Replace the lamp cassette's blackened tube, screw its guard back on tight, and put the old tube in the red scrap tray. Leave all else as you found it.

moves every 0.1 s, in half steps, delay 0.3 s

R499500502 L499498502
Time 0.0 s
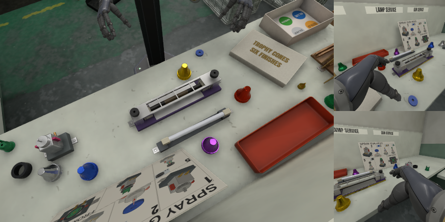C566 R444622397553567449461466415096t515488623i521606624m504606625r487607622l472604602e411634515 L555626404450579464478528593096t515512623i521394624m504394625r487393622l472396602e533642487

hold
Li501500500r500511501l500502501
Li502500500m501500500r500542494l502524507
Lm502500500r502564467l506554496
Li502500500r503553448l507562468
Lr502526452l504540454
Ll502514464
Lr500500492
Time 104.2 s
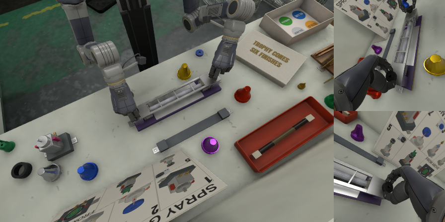C566 R457648314500600500520500402027t515525624i524567625m506568625r490542556l478541551e404641385 L541648357500600500545500589028t515475624i524433625m506432625r490457556l478458551e524643432

R495502504500530500500t500497500i500502500m500502500l500499500 L499500504500528500500t500502500i500498500m500498500
R497502505502506501500t500496500i500503500m500503500 L498500503500504500500t500503500i500497500m500497500
R498500506502486501500t500496500i500504500m500504500 L498498503500484500500t500504500i500496500m500496500
R498496506500474500500t500493500i500509500m500508500r500500503l501500501 L501498503500472500500t500508500i500492500m500491500r500500503l500502504
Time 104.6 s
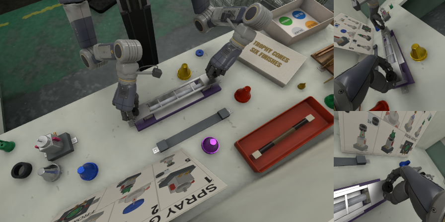C566 R457648314501600499465499406030t515524624i524568625m506569625r490542556l478541551e410639378 L541648357500600499582501557031t516476624i524431625m506430625r490457556l478458551e537639426

R498496506500480500500i499509500r500499503l501499505 L501498503500480500500m500493500r500501504l500501503
R498498503500492500500i499506500r500498507l501499504 Lt500504500r500503505l501502506
Ri499501500m500501500r500500504l501498504 Lr500502506
Ri500499500r500499503l500499505 Ll500500503
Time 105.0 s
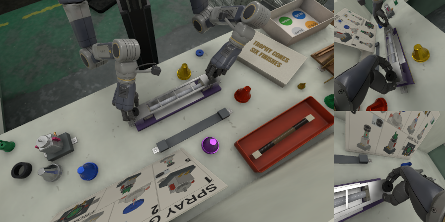C566 R457648315500600500475500403043t515518624i525575625m506576625r490542557l478541551e410639379 L541648357500600500575501567043t515482624i524425625m506424625r490457558l478460553e536640427

Rr500500502 L499498502500500500500r500500504l500500502
R499498502 Ll500500502
R499498494500496500500r500500502 L495498497500498500500
R501500481500490500500r500500502 L487500484500494500500r500500501
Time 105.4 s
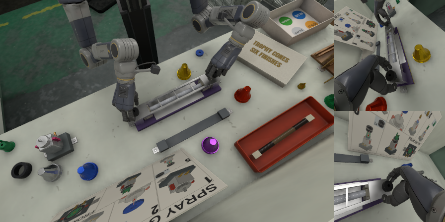C566 R457648315500600500477500403048t515515624i524579625m506578625r490541562l479539557e409640379 L541648357500600500574500567048t515484624i524422625m506421625r490460564l478460557e535640427

R506502470500486500500 L488502472500492500500
R516502470500486500500r500500502e496488473 L495502465500492500500
R519500469498486499500 L494500462500492500500
R511500466498484499500t502505500 L485500465500494500500t498494500
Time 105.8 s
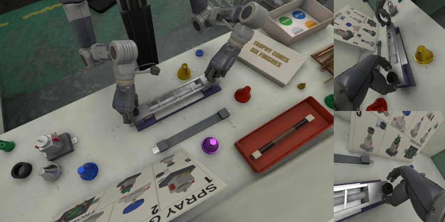C566 R457648312500600500482500402048t515515624i524578625m506578625r490541565l478539559e409639378 L540648355499600500572500569048t516485624i524422625m506421625r490460566l478461559e535640427

R497500466500484500500t501507500 L474500475498494499500t499491500
R480500469500486500500t500508500 L460500487498492499500t502489500
R468500480498486499500t497509500 L456498504500492500500t505488500
R459498496498486499500t494507500 L458498519499492502500t509489500
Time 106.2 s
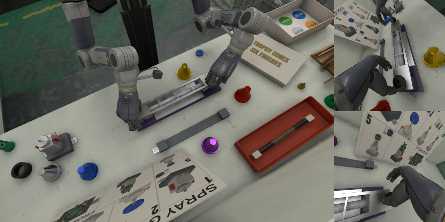C566 R461648306500600500494500400053t517510624i524578625m506578625r490541566l478539559e409637374 L539648348500600500568500573055t512492624i524422625m506421625r490460566l478461559e537639424

R461498514498484499500t491502500 L472500534499492502500t512495500
R471500531500484500500t491496500 L491500545500490500500t510502501
R487502540500484500500t493492500 L511500541500490500500t507506501
R506502538500484500500t497489501 L522500527500492500500t503507501
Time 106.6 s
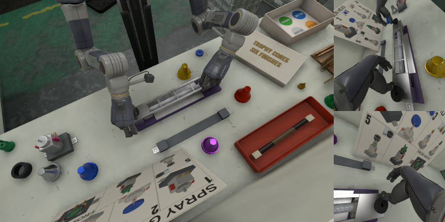C566 R455648302500600500505500400038t518526624i524578625m506578625r490541566l478539559e405638376 L531648348500600499563501577038t513475623i524422625m506421625r490460566l478461559e532641426

R520502531500484500500t500490501 L531502512502492501500t498506500
R530502523502484501500t503491501 L537502496502492501500t496506500
R539502514502484501500t506494501 L535500485500492500500t493505500
R541500504500486500500t508497500 L531500473498492499500t490503500
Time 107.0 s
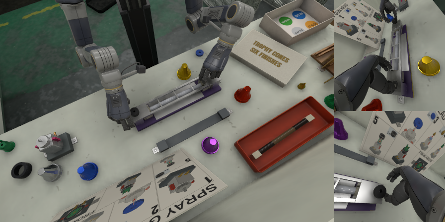C566 R454648309500600499516499401044t509519624i524578625m506578625r490541566l478539559e404640381 L534648355500600500559500581044t520480624i524422625m506421625r490460566l478461559e528642430

R539500493500486500500t508501500 L519500465498494499500t489498500
R528500480500486500500t507505500 L503500463498494499500t490492500
R512500472498486499500t504507500 L483500469500492500500t494490500
R497498469499484497500t502507500 L466498479500492500500t498490500
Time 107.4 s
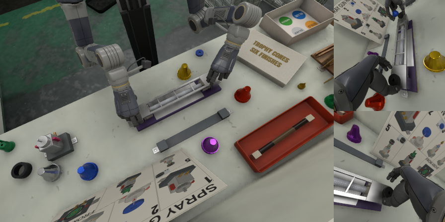C566 R461648311500600500527500404056t512508624i524578625m506578625r490541566l478539559e405640380 L540648351500600500553500585056t518493624i524422625m506421625r490460566l478461559e531641428

R481498475499484497500t499507500 L460496494498492499500t502492500
R469498481498486499500t496507500 L459496511497492501500t506493500
R462498496499486502500t492503500e481500504 L466498525499494502500t510496500
R459500513500484500500t490498500 L477500537500492500500t512502501
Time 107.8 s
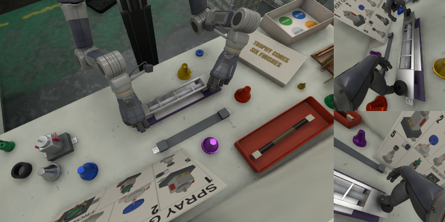C566 R465648305500600500538500408050t522513624i524578625m506578625r490541566l478539559e405638375 L538649345500600500548500588049t505486624i524422625m506421625r490460566l478461559e533641425

R466502528500484500500t490492501 L493502542501490498500t511509502
R483504539500484500500t493487501 L513502538502490501500t508513502
R503502541500484500500t498486501 L528502526500492500500t504515502
R520500538502484501500t501488501 L539502510500492500500t500513501
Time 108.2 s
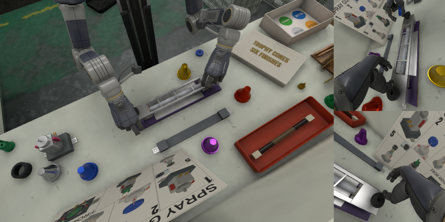C566 R458648303500600500548499412036t515527623i524578625m506578625r490541566l478539559e401638376 L533648349500600499544501590035t514472622i524422625m506421625r490460566l478461559e527643429

R530502530502484501500t504491501 L541502494500492500500t498509501
R537502520500484500500t506496500 L535500481500492500500t495505500
R538500512500486500500t507501500 L525500474500492500500t493501500
R534500497500486500500t507505500 L512500469500494500500t492496500
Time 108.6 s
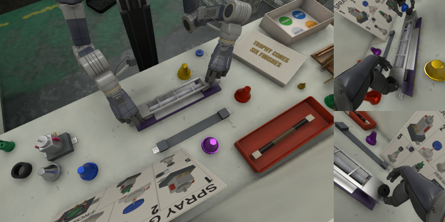C566 R458648311500600500558500418052t508511624i524578625m506578625r490541566l478539559e401640381 L538649354500600500538500593051t523487625i524422625m506421625r490460566l478461559e525643431

R526500484500486500500t506508500 L493498468498494499500t492491500
R514500473500486500500t503508500 L477498470498492499500t495488500
R500498468501484498500t500509500 L465498481499492502500t499486500
R483498471499484497500t497508500 L456498497499492502500t505486500
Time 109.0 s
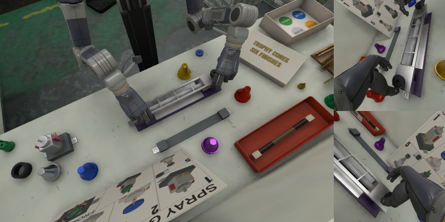C566 R467649311499600500568500426055t518508624i524578625m506578625r490541566l478539559e402638376 L543649347500600500532500595059t513496624i524422625m506421625r490460566l478461559e529642428

R468500480498486499500t494506500 L457498514500492500500t510489500
R457500495500486500500t492501500 L464500531500492500500t513496501
R457500509500486500500t491495501 L480500540500492500500t513504501
R466502525500484500500t493488501 L499502540500492500500t510511502
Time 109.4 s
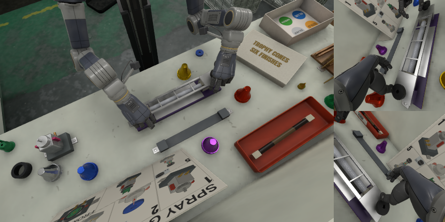C566 R467648306500600500575500434043t522520624i524578625m506578625r490541566l478539559e401636372 L538649345500600500527500596042t504479623i524422625m506421625r490460566l478461559e528642428

R482502536500484500500t498485502 L518502534500490500500t505514502
R501502542500484500500t501486501 L533502523502490501500t501514502
R501500542500484500500t505489501 L534500518500492500500t497511501
R487500537502484501500t508495500 L525500527500492500500t494508500
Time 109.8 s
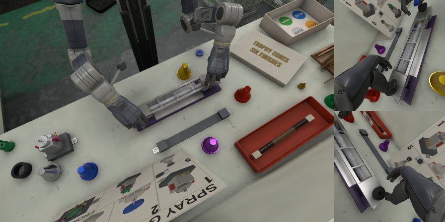C566 R459648308500600500582500443043t508520624i524578625m506578625r490541566l478539559e398637375 L535649352500600500520500598042t522478624i524422625m506421625r490460566l478461559e521644433

R481498524500488500500t507499500e488502514 L511498530t493505500
R488498511t503504500 L500498517500498500500t495499500
R493500503t500505500 Lt497496500
hold
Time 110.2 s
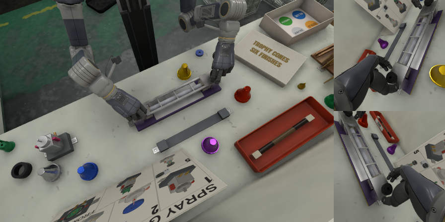C566 R458648315500600500588500452053t514510624i524578625m506578625r490541566l478539559e398638379 L541649356500600500514500599052t519489625i524422625m506421625r490460566l478461559e519644434

hold
hold
Rt500501500 L501498503
R506498502 L501498496
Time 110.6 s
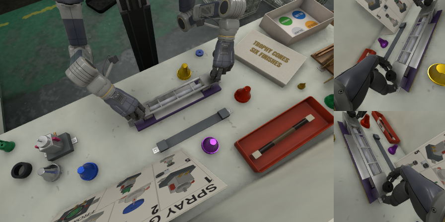C566 R456649315500600500588499453049t515514624i524578625m506578625r490541566l478539559e396638380 L541649357500600500514500599049t515486625i524422625m506421625r490460566l478461559e518644435

R519500496 L501500481
R530500499 L506500473
R533500508 L518500471
R535500509 L519500472t499497500
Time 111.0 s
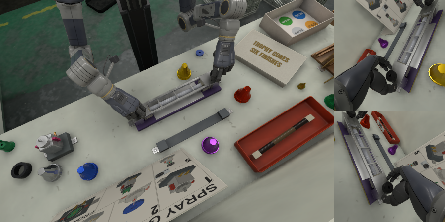C566 R458648315500600500588500453048t515515624i524578625m506578625r490541566l478539559e397638379 L541649356500600500514500599049t515485625i524422625m506421625r490460566l478461559e519644435

R535500502500500500500t501506500 L512500469
R531500487t501507500 L497500466t499489499e526494486
R522500471t500508500 L481500468t501488499
R508500464t499508499 L467500477t505487499
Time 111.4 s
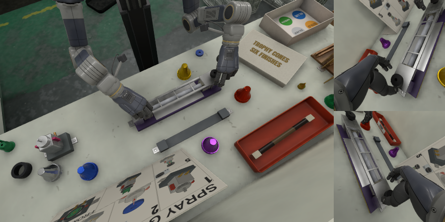C566 R465648316500600500588500453053t515510625i524578625m506578625r490541566l478539559e399637376 L544649350500600500514500599056t513492625i524422625m506421625r490460566l478461559e525643430

R490500464 L456498494t508490500
R473500472t495502499 L455498513t510494501
R462498484t496499500 L462500527t510501501
R458498498t495494501 L477502537t508506502
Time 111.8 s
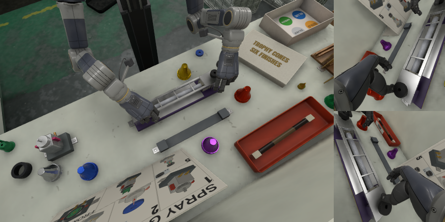C566 R470649310500600500588500453044t518519624i524578625m506578625r490541566l478539559e400635371 L541649344500600500514500599044t508480623i524422625m506421625r490460566l478461559e528642428

R460500512t496490501 L494502540t505510502
R471502524t499486502 L512500535t501510501
R486502534t502485502 L526500523t498509500
R502502540t506487502 L534500511t496508500
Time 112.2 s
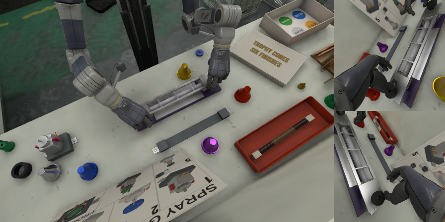C566 R462648307500600500588500453037t511526623i524578625m506578625r490541566l478539559e397635371 L535649350500600500514500599041t521477624i524422625m506421625r490460566l478461559e521644433

R514502539t509492501 L539500500t493506500
R525500531t510498500 L538498487t491503500
R532500520t508502500 L529500476t490498500
R532500503t505504500 L512500469t491494500
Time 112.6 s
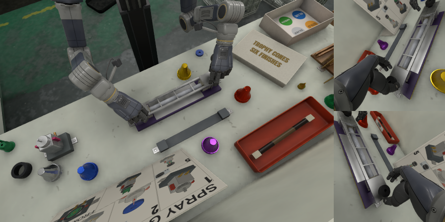C566 R460649312500600500588500453054t509510624i524578625m506578625r490541566l478539559e397637375 L539649353500600500514500599051t524488624i524422625m506421625r490460566l478461559e521644434

R528500488t500505500 L490500464t494492500
R517500478t497505500 L474498470t497490500
R506500470t496505500 L462498484t502490500
R491500467t494505500 L453498494t507490500
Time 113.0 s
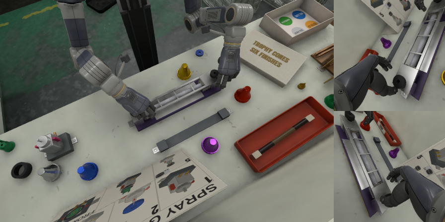C566 R467649315500600500588500453053t519510625i524578625m506578625r490541566l478539559e399637376 L544649348500600500514500599055t512492624i524422625m506421625r490460566l478461559e526643430

R475500469t492503499 L441498501t512493501
R459500472t491500499 L444500518t514500501
R445500474t492495500e479494495 L463500543t511505501
R443500495t495491501 L489498555t503505500
